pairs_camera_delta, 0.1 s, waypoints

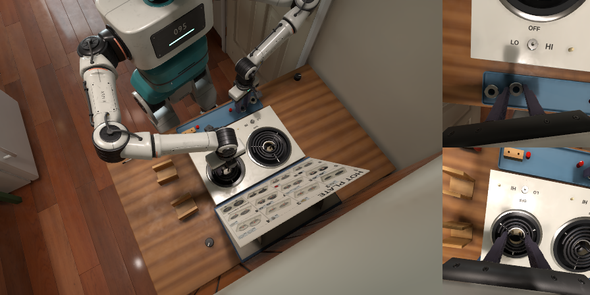R 17 77 980, 2 38 93, 86 -47 18, 49. L 93 -182 1162, 2 38 92, -73 64 -25, 38. Base. Camera 1809, -1 -38 -93

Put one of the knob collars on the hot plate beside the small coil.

R: position x=-1 y=-1 z=-4 rotation rx=+0.3 ry=+0.2 rz=+0.4 grip=+1 | L: position x=+0 y=-3 z=-14 rotation rx=+0.3 ry=-0.4 rz=+0.3 grip=-10
